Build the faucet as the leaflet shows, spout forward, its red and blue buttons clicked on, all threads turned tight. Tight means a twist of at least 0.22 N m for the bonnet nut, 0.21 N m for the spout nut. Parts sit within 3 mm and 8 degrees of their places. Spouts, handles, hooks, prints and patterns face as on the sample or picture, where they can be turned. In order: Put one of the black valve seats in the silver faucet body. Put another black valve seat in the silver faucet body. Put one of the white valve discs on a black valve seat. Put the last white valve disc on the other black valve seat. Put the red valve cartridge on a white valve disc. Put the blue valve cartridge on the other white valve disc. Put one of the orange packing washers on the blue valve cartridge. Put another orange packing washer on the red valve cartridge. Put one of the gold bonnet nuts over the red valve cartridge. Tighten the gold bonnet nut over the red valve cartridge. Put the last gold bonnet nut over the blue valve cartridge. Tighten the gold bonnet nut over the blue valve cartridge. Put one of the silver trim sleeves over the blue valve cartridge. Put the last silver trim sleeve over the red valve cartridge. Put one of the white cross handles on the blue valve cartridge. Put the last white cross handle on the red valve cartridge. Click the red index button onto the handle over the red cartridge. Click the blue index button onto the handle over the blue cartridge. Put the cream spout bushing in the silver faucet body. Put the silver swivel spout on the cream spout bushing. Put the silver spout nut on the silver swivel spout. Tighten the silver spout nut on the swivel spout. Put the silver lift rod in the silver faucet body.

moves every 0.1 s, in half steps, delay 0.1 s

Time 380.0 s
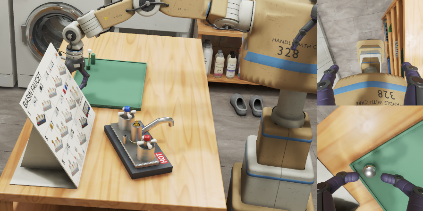C529 R443730674500600500558500582038t500472630i500527630e503641682 L634646618500600500401500512126t500575646i500426647e691581655

R505516504
hold
R505498504
hold
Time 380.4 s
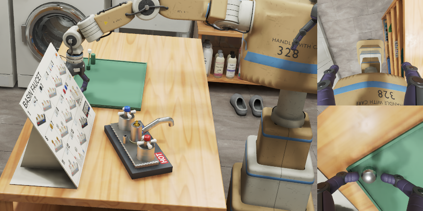C529 R442733674500600500558500582038t500472630i500527630e502643682 L635646618500600500401500512126t500575646i500426647e691581655

hold
R506494501t500505500i500495500
hold
Ri500495500
Rt500503500i500495500
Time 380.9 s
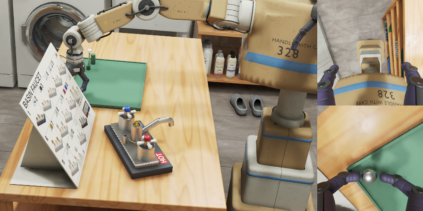C529 R442733674500600500558500582031t500476630i500523630e502643682 L635646618500600500401500512126t500575646i500426647e691581655

Ri500495500
Rt500502500i500495500
Rt500499499i500498499
Rt500503497i500493496
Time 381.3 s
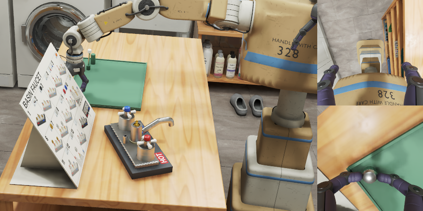C529 R442733674500600500558500582025t500478630i500520631e502643682 L635646618500600500401500512126t500575646i500426647e691581655

Rt500507496i500488494
Rt500508496i500488494
Rt500509496i500487494
hold
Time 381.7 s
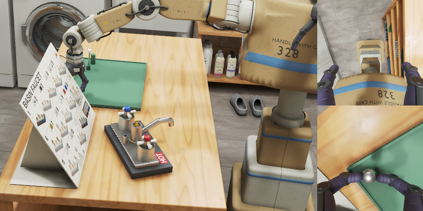C529 R442733674500600500558500582023t500478629i500518630e502643682 L635646618500600500401500512126t500575646i500426647e691581655

hold
R517480502500496500500t500509496
R530466503500490500500
R544464505500486500500
R556470508500482500500
